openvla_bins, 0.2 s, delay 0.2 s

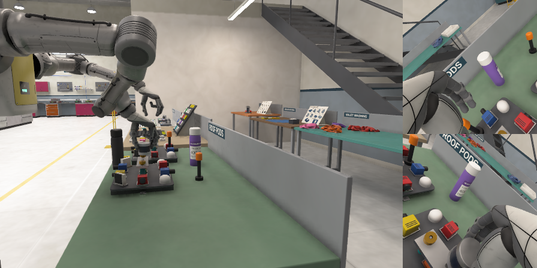R -234 49 1052, 1 99 15, 86 -8 51, 40, tips 14 22 134, 26 77 135, 7 78 135, -11 47 60. L -269 -111 1389, 0 99 15, -100 0 5, 45, tips 14 -20 134, 26 -81 136, 7 -82 136, -11 -43 71. Base. Camera 349, -1 -99 -15

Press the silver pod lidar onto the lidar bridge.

127 128 129 129 127 129 61 128 128 128 128 128 128 128 128 128 128 128 128 128 128 128 128 128 128 110 128 128 128 128 128 128 128 128 128 128 128 128 128 128 128
